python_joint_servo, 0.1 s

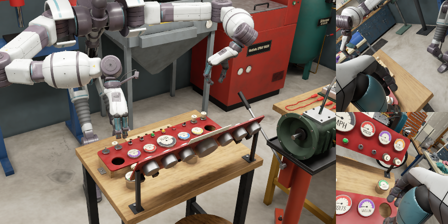R joints 112 45 -84 113 50 -90 85, 753 -149 980, -1 0 -100, 95 -31 -1, 35, tips 21 30 153, 33 86 155, 9 86 154. L joints 123 73 -92 99 128 -82 -76, 619 389 1032, 0 -1 -100, 17 99 -1, 30, tips 21 -32 153, 34 -83 155, 9 -83 154. Torso joints 420. Base. Camera 1916 -585 1806, -75 42 -51, 47 88 3
right.servo_j([1.958, 0.791, -1.469, 1.972, 0.869, -1.566, 1.475])
right.gripper.move(0.035)
right.move_thumb(0.021, 0.030, 0.153)
right.move_index(0.033, 0.086, 0.155)
right.move_middle(0.009, 0.086, 0.154)
left.servo_j([2.154, 1.281, -1.604, 1.728, 2.230, -1.434, -1.326])
left.gripper.move(0.030)
left.move_thumb(0.021, -0.032, 0.153)
left.move_index(0.034, -0.083, 0.155)
left.move_middle(0.009, -0.083, 0.154)
torso.move(0.420)
base.move(0.000, 0.000, 0.000)

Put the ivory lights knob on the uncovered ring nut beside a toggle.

right.servo_j([1.938, 0.642, -1.489, 1.849, 0.824, -1.658, 1.623])
right.move_thumb(0.021, 0.031, 0.154)
right.move_index(0.034, 0.085, 0.155)
right.move_middle(0.009, 0.086, 0.155)
left.servo_j([2.152, 1.285, -1.603, 1.730, 2.232, -1.432, -1.326])
left.move_thumb(0.021, -0.033, 0.153)
